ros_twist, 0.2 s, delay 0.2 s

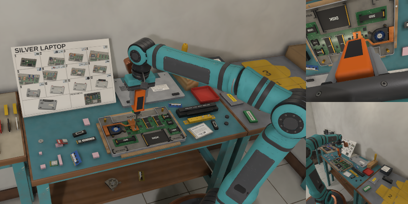R 458 188 180, 0 -1 -100, 11 99 -1, 42. Camera -431 733 994, 65 -45 -62, -50 -86 11

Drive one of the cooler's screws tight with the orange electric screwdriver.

twist: {linear: {x: 0.000, y: 0.000, z: 0.000}, angular: {x: 0.00, y: 0.00, z: 0.00}}
gripper: {position: 0.025}
